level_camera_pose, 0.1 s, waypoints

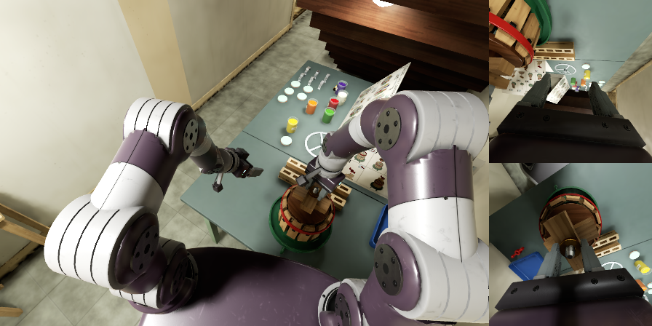R 224 659 347, 0 100 -1, -65 1 76, 39. L 21 675 458, 51 74 43, -66 1 75, 74. Base. Camera 969, 0 82 57, 100 0 0
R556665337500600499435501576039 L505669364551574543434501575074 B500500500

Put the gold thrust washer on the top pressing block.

R556665337500600499435501576058 L505669364552573543435501576074
